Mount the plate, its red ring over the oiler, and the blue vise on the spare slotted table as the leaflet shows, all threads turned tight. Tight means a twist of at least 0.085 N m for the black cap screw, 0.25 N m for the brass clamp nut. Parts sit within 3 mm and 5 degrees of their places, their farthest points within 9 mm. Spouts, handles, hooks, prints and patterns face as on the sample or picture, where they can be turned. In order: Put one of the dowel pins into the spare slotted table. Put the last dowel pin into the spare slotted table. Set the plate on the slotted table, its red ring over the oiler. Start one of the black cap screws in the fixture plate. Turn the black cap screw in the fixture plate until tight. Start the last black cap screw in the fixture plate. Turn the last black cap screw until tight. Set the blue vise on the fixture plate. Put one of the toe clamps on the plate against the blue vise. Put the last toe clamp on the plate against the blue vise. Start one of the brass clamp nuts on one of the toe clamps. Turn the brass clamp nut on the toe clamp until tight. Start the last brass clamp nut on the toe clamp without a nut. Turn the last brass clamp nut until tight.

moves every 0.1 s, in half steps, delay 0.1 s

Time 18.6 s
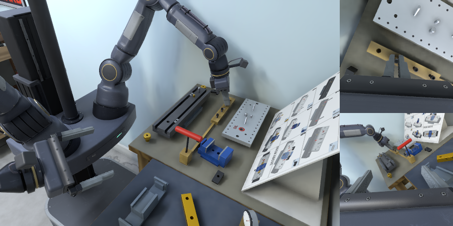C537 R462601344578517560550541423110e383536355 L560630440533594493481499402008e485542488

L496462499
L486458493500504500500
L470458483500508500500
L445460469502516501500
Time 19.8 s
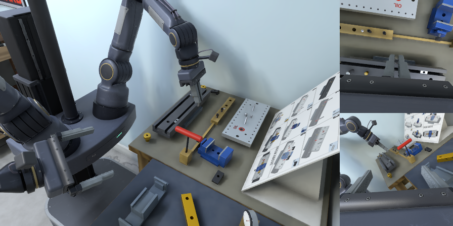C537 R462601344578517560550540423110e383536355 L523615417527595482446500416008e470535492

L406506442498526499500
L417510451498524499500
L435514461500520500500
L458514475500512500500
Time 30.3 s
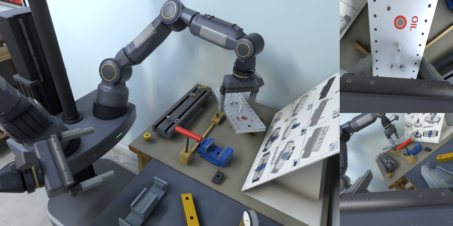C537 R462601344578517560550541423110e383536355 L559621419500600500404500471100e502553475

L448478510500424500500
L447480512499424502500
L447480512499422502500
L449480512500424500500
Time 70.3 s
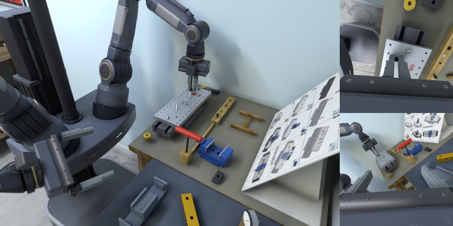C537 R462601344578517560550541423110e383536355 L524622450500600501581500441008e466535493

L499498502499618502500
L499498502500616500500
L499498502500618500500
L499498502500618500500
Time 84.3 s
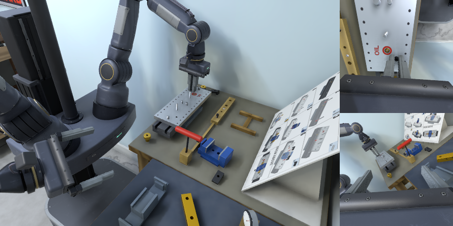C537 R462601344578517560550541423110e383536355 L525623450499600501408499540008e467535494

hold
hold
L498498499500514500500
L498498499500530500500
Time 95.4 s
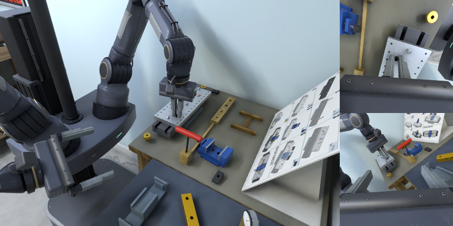C537 R462601344578517560550541423110e383536355 L508622406501600501416501555008e480538475

L498498499501618503500
L498498499502618501500
L498498499502616501500
L498498499500618500500
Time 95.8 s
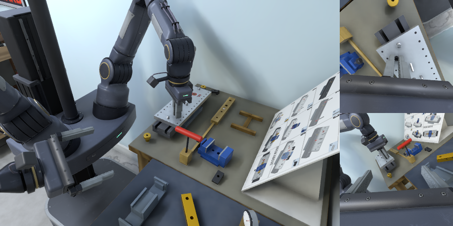C537 R462601344578517560550541423110e383536355 L508622406501600501484499599008e483539476

L498498499500616500500
L497498501502618501500
L497498501502614501510
L497498501502584501509
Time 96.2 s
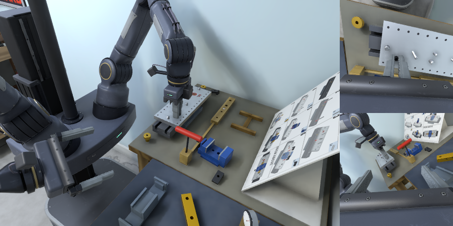C537 R462601344578517560550541423110e383536355 L508622406501600501562499579008e486541478

L497498501500548500500
L497500501500492500500
L499500502500444500500
L499500502500408500500
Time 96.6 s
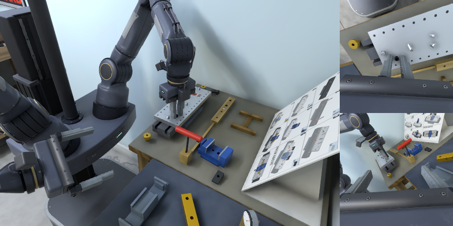C537 R462601344578517560550540423110e383536355 L508622406501600501575499566017e486541477

L499498502498392499500
L499498502498384499500
L499498502498384499500
L499500502498382499500
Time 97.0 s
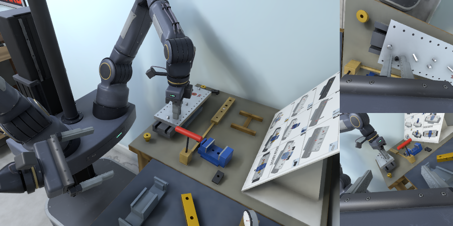C537 R462601344578517560550541423110e383536355 L508622406501600501509499600017e483539476

L497500501500382500500
L497498501500382500500
L499498502498384499500
L499498502498384499500
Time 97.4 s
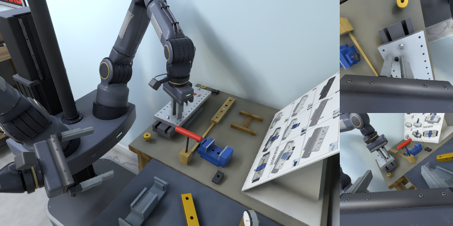C537 R462601344578517560550541423110e383536355 L508622406501600501432500573017e480538474

L499500502500384500500
L499498502500380500500
L499498502498382499500
L499498502499380497500
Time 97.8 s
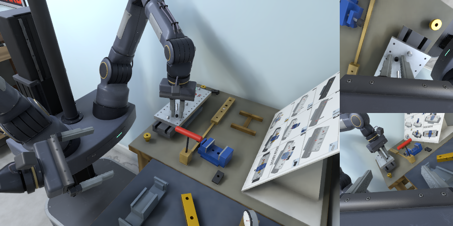C537 R462601344578517560550541423110e383536355 L508622406500600501400500498017e477536473

L499500502500384500500
L497500501500382500500
L499500502498382499500
L497498501498382499500
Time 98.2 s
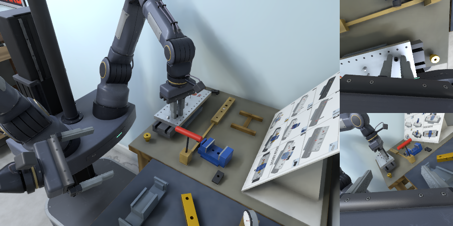C537 R462601344578517560550541423110e383536355 L508622406501600501433501426017e475535471

L499498502498380499500
L499498502500382500500
L499500502500382500500
L499500502498382499500
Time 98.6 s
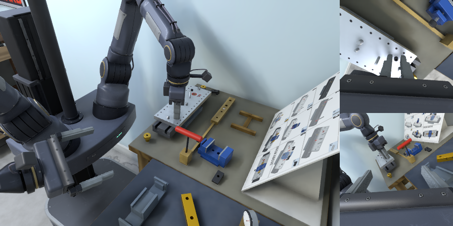C537 R462601344578517560550541423110e383536355 L508622406500600501511501401017e472534469

L499498502499380497500
L497498501499380497500
L497498501498382499500
L499500502498384499500
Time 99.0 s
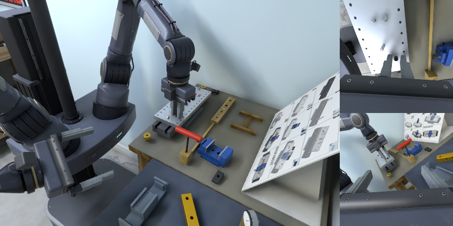C537 R462601344578517560550541423110e383536355 L508622406501600501582499443017e469533467

L501500503500386500483
L499498502500398500500
L497498501498414499500
L497498501498448499500
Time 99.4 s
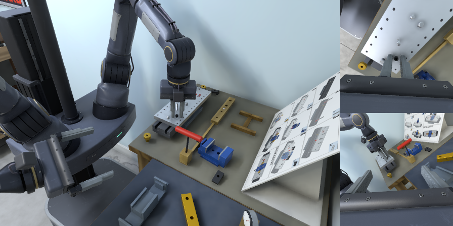C537 R462601344578517560550541423110e383536355 L508622406501600501599499515009e466533465

hold
hold
hold
hold
hold
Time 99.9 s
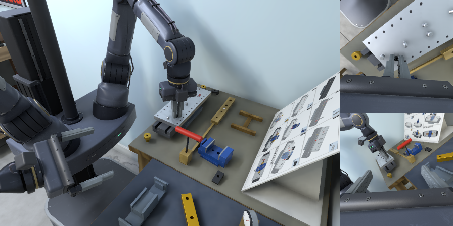C537 R462601344578517560550541423110e383536355 L508622406501600501595499530008e466533464

L497498501500532500500
L497498501500566500500
L497498501500594500500
L499498502502610501500
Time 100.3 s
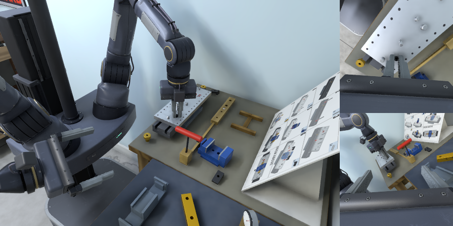C537 R462601344578517560550541423110e383536355 L508622406501600500600499490008e467533466

L499498502502614501500
L499498502502616501500
L499498502500618500500
L499498502500618500500
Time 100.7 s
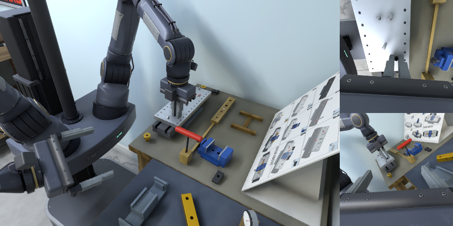C537 R462601344578517560550541423110e383536355 L508622406501600501560500420008e471534468

L499498502502618501500
L500498500502618501500
L500498500502616501500
L500498500502618501500
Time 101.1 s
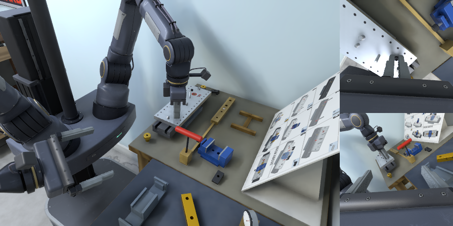C537 R462601344578517560550540423110e383536355 L508622406501600501482501402008e473535470

L500498500502618501500
L500498500502620501500
L500498500500618500500
L500498500500616500500
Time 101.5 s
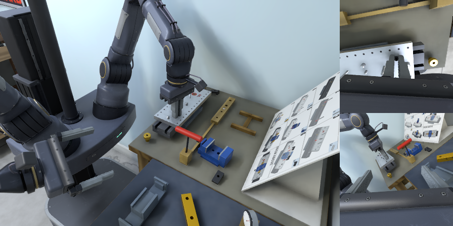C537 R462601344578517560550541423110e383536355 L508622406501600501415501448008e476536472

L500498500500618500500
L499498497502616501500
L499498497502616501500
L498498499499618502500
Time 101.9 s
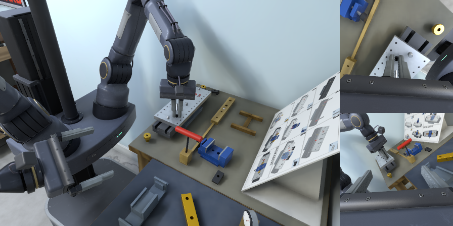C537 R462601344578517560550541423110e383536355 L508622406501600501404501528008e479537474

L498498499499620502500
L498498499499618502500
L498498499500618500500
L498498499500618500500
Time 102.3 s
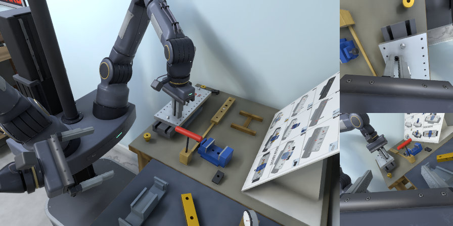C537 R462601344578517560550541423110e383536355 L508622406501600500458500591008e482538476

L498498499502616501500
L496498499502618501500
L497498501502616501500
L497498501501618503510
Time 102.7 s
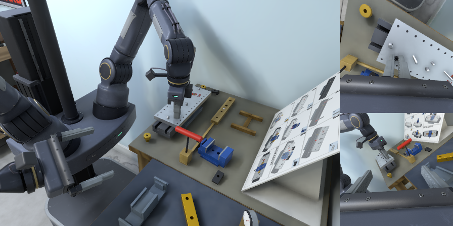C537 R462601344578517560550541423110e383536355 L508622406501600500539499592008e485540477

L497498501502602501509
L497498501502578501500
L497498501500520500500
L497500501500456500500
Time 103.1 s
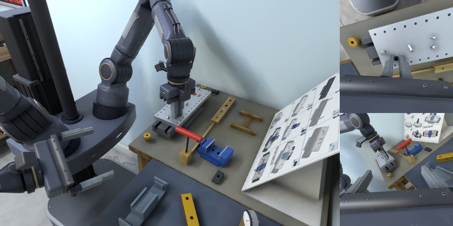C537 R462601344578517560550540423110e383536355 L508622406501600500579499562017e487541478

L499500502500412500500
L499500502500390500500
L499498502498382499500
L499498502498380499500
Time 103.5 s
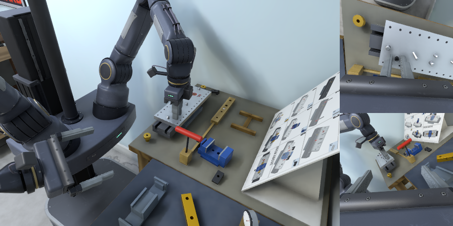C537 R462601344578517560550541423110e383536355 L508622406501600501520499598017e484540476

L499498502498382499500
L499500502500380500500
L497500501500382500500
L497498501498380499500
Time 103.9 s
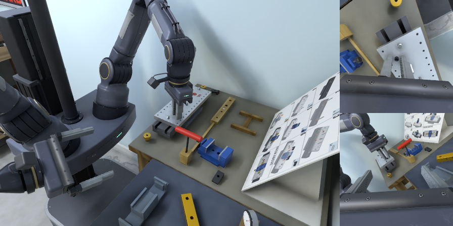C537 R462601344578517560550541423110e383536355 L508622406500600501440500580017e481538475

L499498502499382497500
L499498502500382500500
L499500502500384500500
L499500502498382499500
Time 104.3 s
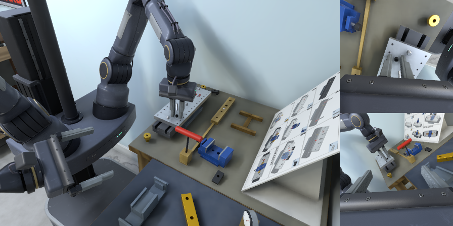C537 R462601344578517560550541423110e383536355 L508622406501600501400500510017e479537473

L497498501498382499500
L499498502500384500500
L499498502500380500500
L499500502498384499500
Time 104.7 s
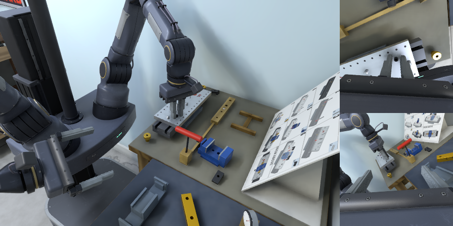C537 R462601344578517560550541423110e383536355 L508622406500600501427501432017e476536471

L497498501499382497500
L497498501498380499500
L499498502498382499500
L499500502498384499500
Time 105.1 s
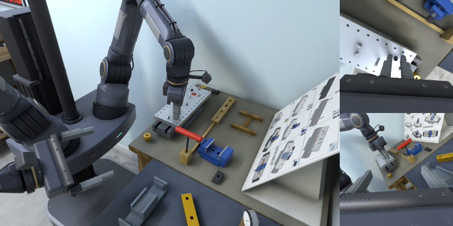C537 R462601344578517560550541423110e383536355 L508622406501600500502500400017e473535470

L499500502500384500500
L499500502500382500500
L499498502498380499500
L499498502498380499500
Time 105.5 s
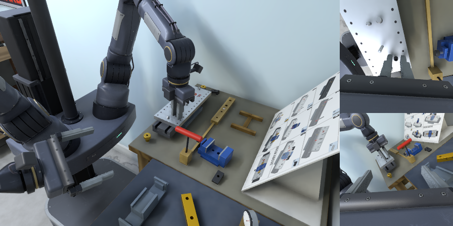C537 R462601344578517560550541423110e383536355 L508622406501600501575500434017e470534467

L497498503498382499500
L499500502500386500483
L499500502500398500500
L499498502501416498500
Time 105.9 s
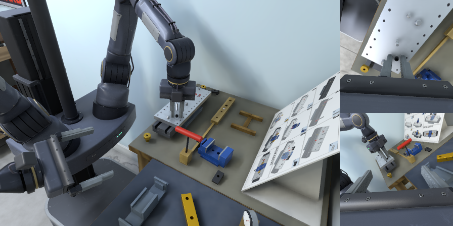C537 R462601344578517560550541423110e383536355 L508622406500600501600500508016e467533465

L497498501499450497500
L497498501498480499500
hold
hold
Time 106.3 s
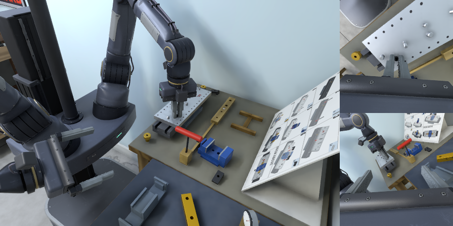C537 R462601344578517560550541423110e383536355 L508622406501600500595499531008e466533464

L497498501500502500500
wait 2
L497498501500532500500
L497498501500568500500
L497498501502596501500
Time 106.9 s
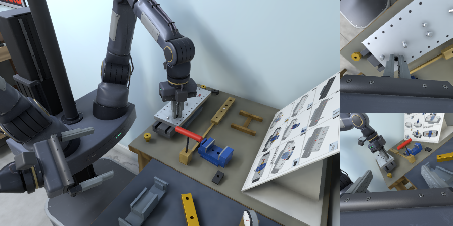C537 R462601344578517560550541423110e383536355 L508622406501600500599499517008e467533465

L499498502502610501500
L499498502502618501500
L499498502499618502500
L499498502501616503500
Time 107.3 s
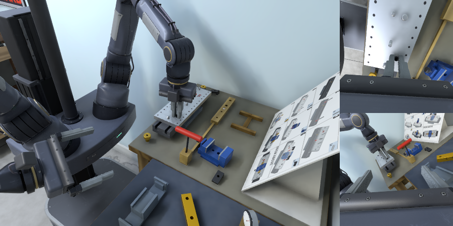C537 R462601344578517560550540423110e383536355 L508622406501600501582499442008e470534468

L499498502502616501500
L499498502502618501500
L500498500500618500500
L500498500502618501500
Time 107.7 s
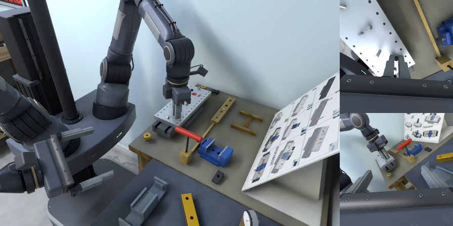C537 R462601344578517560550540423110e383536355 L508622406501600501513500401008e473535470

L500498500502620501500
L500498500500618500500
L500498500500618500500
L500498500500616500500
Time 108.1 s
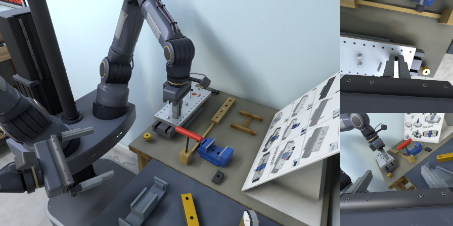C537 R462601344578517560550541423110e383536355 L508622406501600501434501424008e476536472

L500498500500618500500
L500498500500618500500
L498498499500620500500
L498498499502618501500
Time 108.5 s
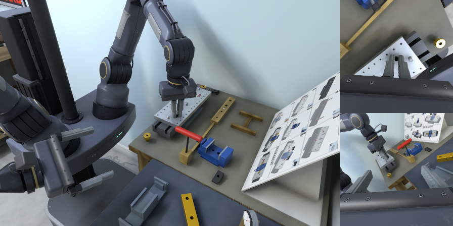C537 R462601344578517560550541423110e383536355 L508622406501600500400501497008e478537474

L498498499502618501500
L498498499502618501500
L498498499499620502500
L498498499501616503500
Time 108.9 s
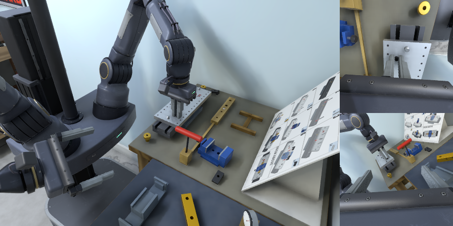C537 R462601344578517560550541423110e383536355 L508622406501600501431500573008e481538475

L498498499502620501500
L498498499500616500500
L498498499500620500500
L497498501501620503500
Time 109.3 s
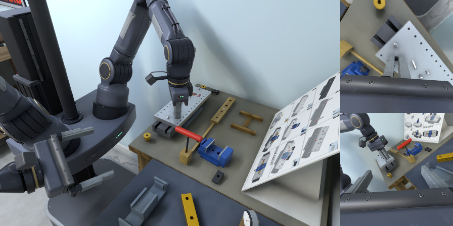C537 R462601344578517560550541423110e383536355 L508622406501600501508499600008e484540477

L497498501502618501510
L497498501502604501509
L497498501500578500500
L497498501500518500500
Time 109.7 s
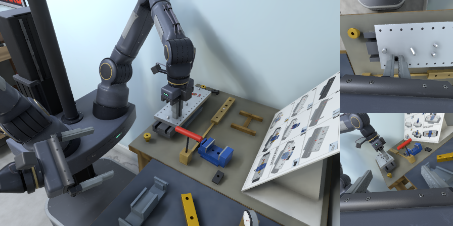C537 R462601344578517560550541423110e383536355 L508622406501600501571499571008e487541478

L497498501500454500500
L499498502500410500500
L499500502498390499500
L499500502498384499500
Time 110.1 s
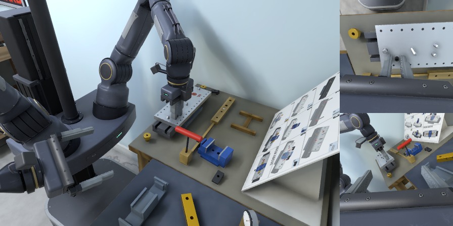C537 R462601344578517560550540423110e383536355 L508622406501600501548499587017e485540477

L499498502498384499500
L499498502498380499500
L497498501498380499500
L497500501500382500500
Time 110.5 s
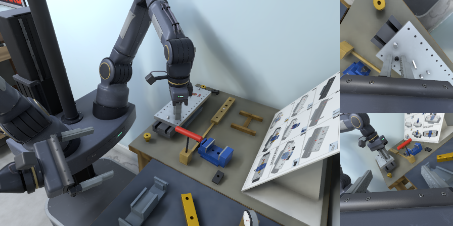C537 R462601344578517560550541423110e383536355 L508622406501600500467500594017e482538475

L499500502500384500500
L499498502500384500500
L499498502498384499500
L499498502498382499500
